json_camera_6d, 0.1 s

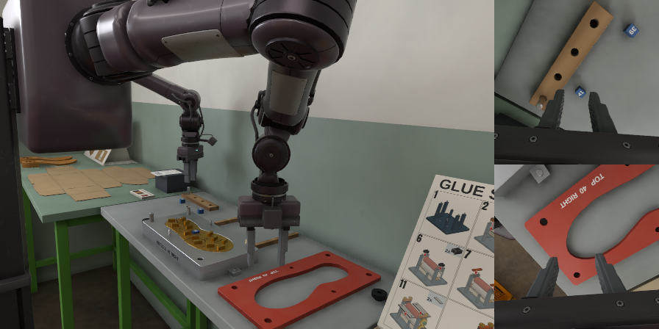R 36 181 682, -3 98 19, 99 1 14, 48. L -209 51 1309, -3 98 18, -39 16 -91, 32. Base. Camera 399, 3 -98 -19
{"right": {"position": [0.036, 0.181, 0.682], "rotation": [-0.131, -0.191, 0.973, 0.991, 0.008, 0.135], "gripper": 0.048}, "left": {"position": [-0.209, 0.051, 1.309], "rotation": [0.922, 0.101, -0.374, -0.386, 0.157, -0.909], "gripper": 0.032}, "base": [0.000, 0.000, 0.000]}

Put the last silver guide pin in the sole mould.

{"right": {"position": [0.037, 0.181, 0.682], "rotation": [-0.131, -0.191, 0.973, 0.991, 0.009, 0.135], "gripper": 0.048}, "left": {"position": [-0.231, 0.045, 1.356], "rotation": [0.922, 0.104, -0.373, -0.386, 0.159, -0.909], "gripper": 0.032}, "base": [0.000, 0.000, 0.000]}
